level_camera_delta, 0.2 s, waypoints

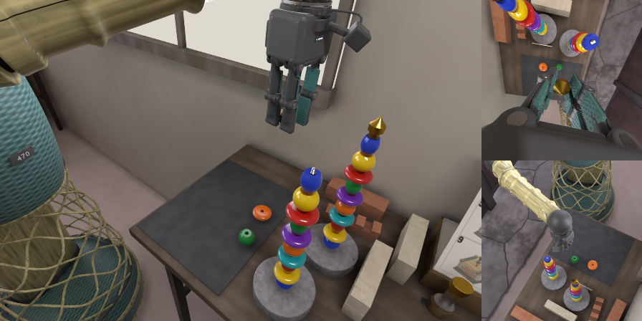R 82 198 380, -1 100 0, -71 -1 -70, 25. Camera 605, 2 61 79, 100 -3 0

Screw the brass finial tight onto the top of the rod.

R518480455499500499475
